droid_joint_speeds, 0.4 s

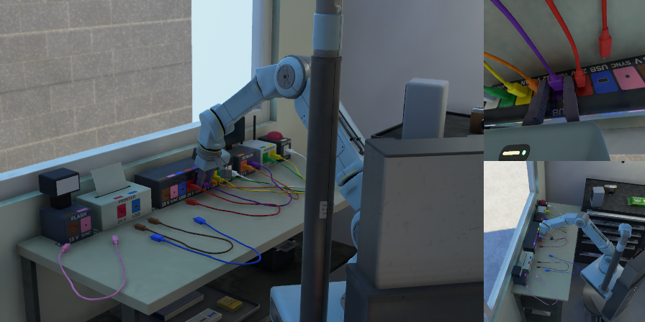R joints -21 43 12 84 -19 43 -16, 619 317 45, 23 19 -95, -64 77 0, 25. Torso joints 403. Base. Camera -1134 526 651, 94 -17 -29, -18 -98 1

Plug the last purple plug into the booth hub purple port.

[-0.12, -0.11, -0.06, 0.06, -0.01, 0.03, 0.15, 0.66, 0.000, 0.000, 0.000, 0.000]
